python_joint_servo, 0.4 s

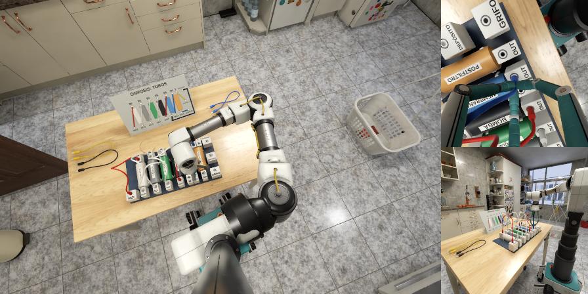R joints 77 29 -93 121 -106 88 157, 324 -9 113, 1 1 -100, -42 91 0, 3, tips 0 -6 200, 6 6 200, -8 4 200. Torso joints 382. Base. Camera 44 -30 1121, 32 -16 -93, -44 -90 0
arm.servo_j([1.351, 0.511, -1.616, 2.105, -1.844, 1.535, 2.746])
arm.gripper.move(0.003)
arm.move_thumb(0.000, -0.006, 0.200)
arm.move_index(0.006, 0.006, 0.200)
arm.move_middle(-0.008, 0.004, 0.200)
torso.move(0.382)
base.move(0.000, 0.000, 0.000)

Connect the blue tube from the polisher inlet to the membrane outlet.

arm.servo_j([1.345, 0.508, -1.625, 2.098, -1.852, 1.533, 2.744])
arm.gripper.move(0.024)
arm.move_thumb(0.000, 0.015, 0.192)
arm.move_index(-0.020, -0.011, 0.188)
arm.move_middle(0.018, -0.010, 0.188)
